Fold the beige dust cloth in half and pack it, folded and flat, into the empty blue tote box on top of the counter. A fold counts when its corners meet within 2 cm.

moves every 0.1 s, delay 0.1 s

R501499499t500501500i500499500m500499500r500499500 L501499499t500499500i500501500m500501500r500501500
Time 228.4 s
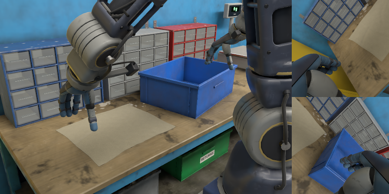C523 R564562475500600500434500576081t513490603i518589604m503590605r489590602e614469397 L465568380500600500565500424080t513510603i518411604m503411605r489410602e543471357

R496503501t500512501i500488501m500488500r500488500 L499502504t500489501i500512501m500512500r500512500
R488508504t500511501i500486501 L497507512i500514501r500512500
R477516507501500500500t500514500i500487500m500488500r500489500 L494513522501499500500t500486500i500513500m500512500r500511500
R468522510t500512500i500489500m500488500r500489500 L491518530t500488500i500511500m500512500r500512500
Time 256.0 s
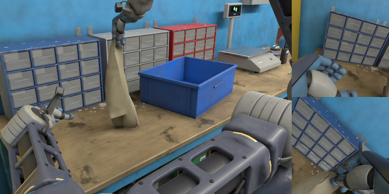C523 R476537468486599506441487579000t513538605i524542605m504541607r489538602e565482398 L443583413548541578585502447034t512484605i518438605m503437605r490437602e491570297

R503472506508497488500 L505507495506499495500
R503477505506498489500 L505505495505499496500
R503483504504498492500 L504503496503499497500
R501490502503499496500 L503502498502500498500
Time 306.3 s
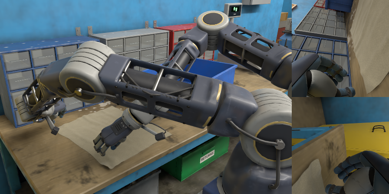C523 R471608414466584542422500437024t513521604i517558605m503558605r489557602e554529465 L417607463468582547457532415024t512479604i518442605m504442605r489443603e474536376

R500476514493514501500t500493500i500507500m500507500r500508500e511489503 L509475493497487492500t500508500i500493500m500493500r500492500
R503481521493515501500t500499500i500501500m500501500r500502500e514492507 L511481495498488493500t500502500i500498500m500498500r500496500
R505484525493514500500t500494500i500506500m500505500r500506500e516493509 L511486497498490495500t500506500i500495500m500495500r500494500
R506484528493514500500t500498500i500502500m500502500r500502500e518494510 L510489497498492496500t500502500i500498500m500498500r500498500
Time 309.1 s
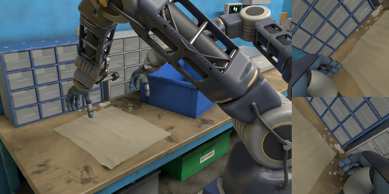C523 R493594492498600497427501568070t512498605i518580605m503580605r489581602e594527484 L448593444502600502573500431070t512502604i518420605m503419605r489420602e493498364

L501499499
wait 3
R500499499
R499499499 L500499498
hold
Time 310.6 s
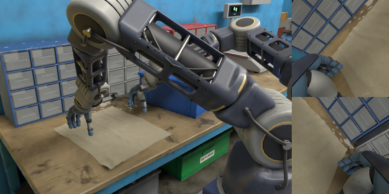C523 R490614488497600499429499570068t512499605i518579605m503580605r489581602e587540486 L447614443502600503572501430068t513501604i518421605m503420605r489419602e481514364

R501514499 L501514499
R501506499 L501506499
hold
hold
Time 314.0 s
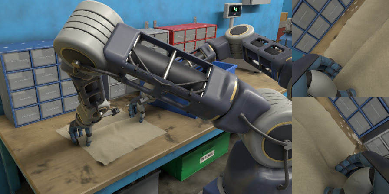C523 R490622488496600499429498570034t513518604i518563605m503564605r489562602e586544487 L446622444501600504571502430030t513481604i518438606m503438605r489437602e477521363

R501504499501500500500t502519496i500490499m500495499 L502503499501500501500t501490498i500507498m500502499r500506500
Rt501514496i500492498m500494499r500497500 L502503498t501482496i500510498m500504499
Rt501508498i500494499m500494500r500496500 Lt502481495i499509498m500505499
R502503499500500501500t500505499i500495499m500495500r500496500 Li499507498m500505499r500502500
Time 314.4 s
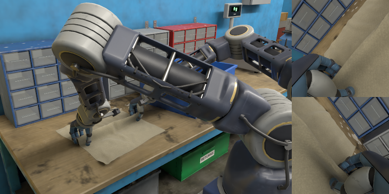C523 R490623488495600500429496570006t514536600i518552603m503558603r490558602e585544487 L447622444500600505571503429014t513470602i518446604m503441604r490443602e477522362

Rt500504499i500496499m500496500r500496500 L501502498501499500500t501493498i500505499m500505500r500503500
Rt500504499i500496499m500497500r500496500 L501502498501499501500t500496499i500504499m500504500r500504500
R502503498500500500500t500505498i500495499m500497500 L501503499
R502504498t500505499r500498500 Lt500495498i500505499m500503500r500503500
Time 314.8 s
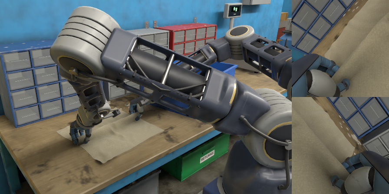C523 R490623488494600501429495570001t514538600i518550603m504554603r490553602e586545487 L446623444498600506571505430001t514462600i517450603m503446603r490447602e476524361

Ri499494499m500497501r500498500
Rt500506498m500497500r500498500 Lr500502500
R502504499i500493498m500497500r500498500 L502504498t500494498i500506498m500502500
Rt501507497i500492498m500497500r500498500 Lr500501500
R502504499 Lt500493498r500501500
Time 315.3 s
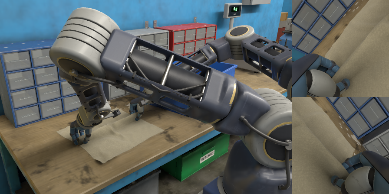C523 R490623488494600501429494570000t514538601i518550604m504551603r490549602e586545487 L446623444498600506571506430000t514462600i517450603m503449603r490450602e476524361

Li500507499r500501500
Rt500508497m500497500r500499500 Lm500502500
R502504499i500492497 Lt500493497r500501500
Rt500509496r500499500 Lt500491497i500508498m500503500r500502500
Ri499491497m500497499r500499500 L502505499
Ri499491497 Li499508497
Lt500490496i499509497m500503500r500502500
hold
Lm500503499
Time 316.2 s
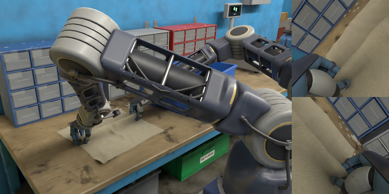C523 R490623488494600501429494570000t514538601i517550604m503550604r490547602e586545487 L446622444498600506571506430000t514463602i517451604m503451604r490454602e476524361

Lt501489495
hold
R502504499e494489496
Re486474490
Re481467485
Re479467482
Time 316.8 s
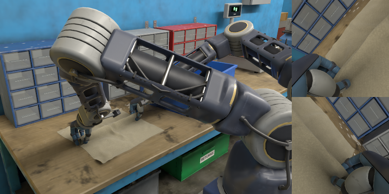C523 R490623487494600501429494570000t514538601i517550604m503549604r490547602e581534483 L446622444498600506571506430000t514463602i517451604m503451604r490454602e476524361

Rt501510496e478469480
Re477472478
Re477476477
Re477480477
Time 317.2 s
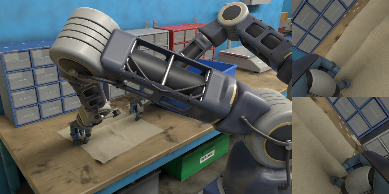C523 R490623487493600501429494570000t514538601i517550604m503549604r490547602e572521473 L446622444498600506571506430000t514463602i517451604m503451604r490454602e476524361

Re477483477
Rr500499500e478486477
Re479489477
Re480492478
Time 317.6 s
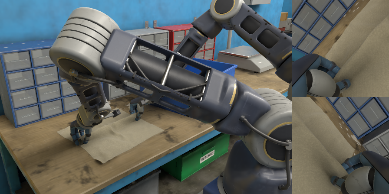C523 R490623487493600501429494570000t514538601i517550604m503549604r490547602e563514463 L446622444498600506571506430000t514463602i517451604m503451604r490454602e476524361

Re481494480
Re482496481
Re484497482
Re485499483
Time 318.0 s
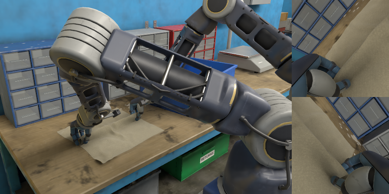C523 R490623487494600501429494570000t514538601i517550604m503549604r490546602e556510454 L446622444498600506571506430000t514463602i517451604m503451604r490454602e476524361

Re485500484
Re486501485
Re487501486
Re488502487
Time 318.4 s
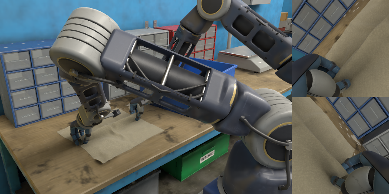C523 R490623487494600501429495570000t514538601i517550604m503549604r490546602e551509447 L446622444498600506571506430000t514463602i517451604m503451604r490454602e476524361

R502503499e489502487 L501504498
R502497499e493498488 L502499499
R503489500501501499500 L503490499
R503476501i500490497m500497499 L503477500500501501500i500510496
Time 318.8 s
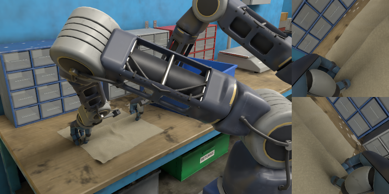C523 R490622488494600501429495570000t514538601i517550605m503549604r490546602e548508442 L447622444499600506571505430000t514463602i517451605m503452604r490454602e477521361

R503466500501500500500 L503467501
R503462500502500499500 L504463502499500501500e520467506
R502462500502500499500t501511495 L504461502
R502460501502500499500i499490496m500497499r500499500 L504459502500500501500
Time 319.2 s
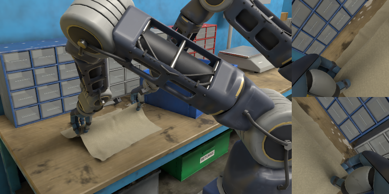C523 R491607488495600504429494570000t514538602i518550605m503549604r490546602e553498435 L448608444497600505571506430000t515463602i518451605m503452604r490454602e486507363

R503459502502500499500 L504458502500500502500e528466508
R503457501502500499500 L505458502499500502500e530468508
R504456501502501499500 L505457503e531470507
R506455503502501499500 L507455504499500501500e527476501
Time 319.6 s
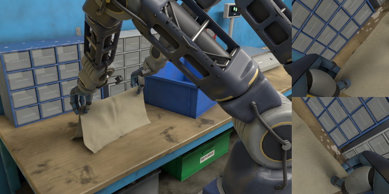C523 R492589489496600507429493570000t514538602i517550605m503548604r490545602e559489425 L449589446495600505571507430000t515463602i518451605m503452604r490454602e499492366

R508455506502500499500 L510454506e521482493
R511455509502500499500 L513455509500500501500e517487491
R514455510502500499500 L516455510500500502500e516488492
R518455512502499499500 L519456512
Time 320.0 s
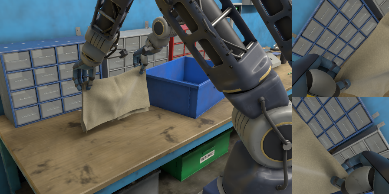C523 R496569492498600510429492570000t514538602i517550605m503548604r490545602e567482420 L454569449493600504571508430000t515463602i518451605m503452604r490454602e508485363

R520456515502499499500 L521457514499499501500
R523460518502500499500 L524460517499499501500
R527463521502500499500 L528462520500499501500
R531469524502499499500 L533468523500499501500
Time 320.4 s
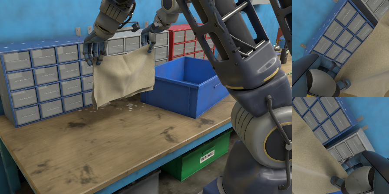C523 R505550500499599513429491570000t514538602i517550605m503548604r490545602e578478420 L463551456491600503571508430000t515463602i518451605m503452604r490454602e516480364

R534475527502499500500 L536475526499499502500
R537482529502499500500 L539483528
R538488530502499499500 L541489529500499501500
R539494531502499499500 L541493529500498501500
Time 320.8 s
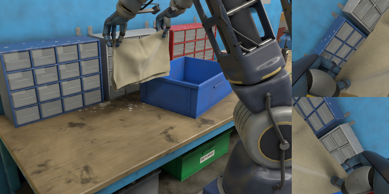C523 R520540512500599516428489568000t514538602i517550605m503548604r490545602e586476425 L480541468489599502572509431000t515463602i518451605m503452604r490454602e522478372

R540497532 L542497530
R540499532502499500500 L542500530500499501500
R540500531502499499500 L542500530499499501500
R540500531 L542500530499499501500
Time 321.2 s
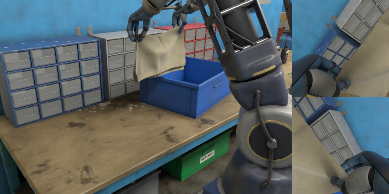C523 R538540527500598518426488567000t514538602i517550605m503548604r490545602e592477432 L498540482488599501573510433000t515463602i518451605m503452604r490454602e525480384

R540500531502499500500 L542500530500499502500
R540500531502499500500 L542500530500499502500
R540500531502499499500 L542500529500499501500
R539500532 L542500529500499501500
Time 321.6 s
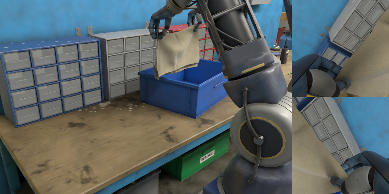C523 R556540542501598521425487565000t514538602i517550605m503548604r490545602e597480442 L517540496486599500574511434000t515463602i518451605m503452604r490454602e528486399

R539499531502499499500 L541500530500499501500
R539499530e509514524 L541500529500499501500
R538499529502499500500 L539500528500499501500
R532500525 L534500524500499501500
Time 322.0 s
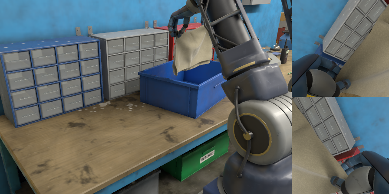C523 R573540556502597523424487564000t514538602i517550605m503548604r490545602e602486452 L535541509484599499575512435000t515463602i518451605m503452604r490454602e537494415

R526500520 L527499518500499501500
R517499513501500499500 L519499512
R510499507 L511500507
R505499502501500500500 L505499502
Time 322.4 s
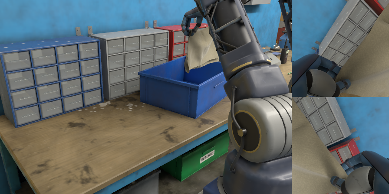C523 R583540564502597524424486563000t514538602i517550605m503548604r490545602e605490458 L545541517483599499576512436000t515463602i518451605m503452604r490454602e544500423

hold
hold
hold
R500498499 L500499499
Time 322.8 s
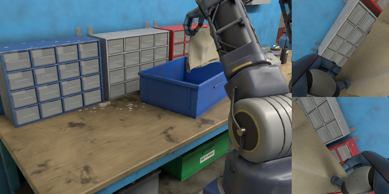C523 R584540565502597525424486563000t514538602i517550605m503548604r490545602e606490458 L546541518483599499576512436000t515463602i518451605m503452604r490454602e544500423

hold
hold
R500499498
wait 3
R502505498499500501500 L501505497
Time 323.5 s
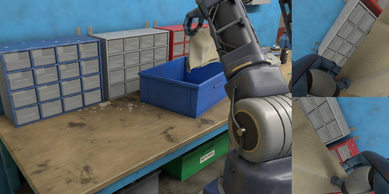C523 R584540565502597525424486563000t514538602i517550605m503548604r490545602e606490458 L546541518484599499576512436000t515463602i518451605m503452604r490454602e544500423

R504513498498499502500 L502512496501500499500
R507524497496499504500 L503523495502500498500
R510533496495499506500 L505533494502500497500
R511539496495499507500 L506538493502500497500
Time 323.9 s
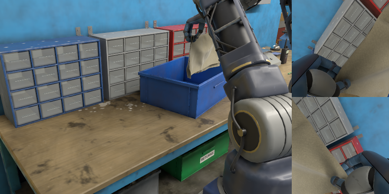C523 R586551564496598519424485563000t514538602i517550605m503548604r490545602e610493461 L548551516486599501576511436000t515463602i518451605m503452604r490454602e541500422

R511540495496499506500 L506540493502500497500
R510540494497499504500 L507540492502500497500
R510539494497500503500 L507539492502500498500
R507539494 L505538494
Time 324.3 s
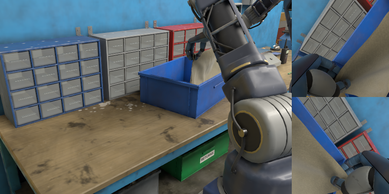C523 R590569562489598513424483563000t514538602i517550605m503548604r490545602e616498466 L551570514490599504577511437000t515463602i518451605m503452604r490454602e539502423

R504537496 L503538496
R497534502 L497535501
R490532508e496520517 L490532507
R483528512e491522518 L484527512
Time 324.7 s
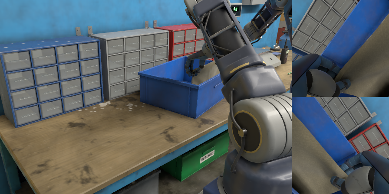C523 R589586563488598513424483563000t514538602i517550605m503548604r490545602e617505472 L549586515490599504577510437000t515463602i518451605m503452604r490454602e538509428

R480523515e489524519 L480523515
R479521516e488525518 L479521516
R480520516e487525516 L479521516
R480519515e487526515 L480520515
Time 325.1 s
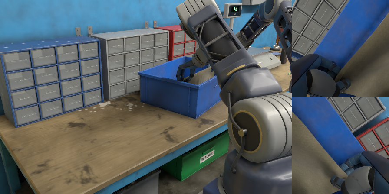C523 R580596571489599513424483563000t514538602i517550605m503548604r490545602e612515480 L540596522490599504577510437000t515463602i518451605m503452604r490454602e535518433

R480519515e486527514 L480519515
R481519515e486528513 L480519515
R481519515e485530512 L481519515
R482518514 L482518514
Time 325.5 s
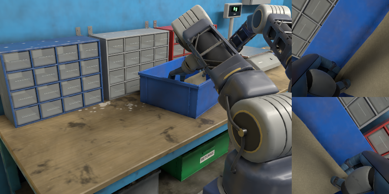C523 R571606578489599513424483563000t514538602i517550605m503548604r490545602e606528485 L531606530490599504577510437000t515463602i518451605m503452604r490454602e533529438

R481516514 L482516513
R483513514 L483514513
R485511512 L485511512
R489507508 L488507508
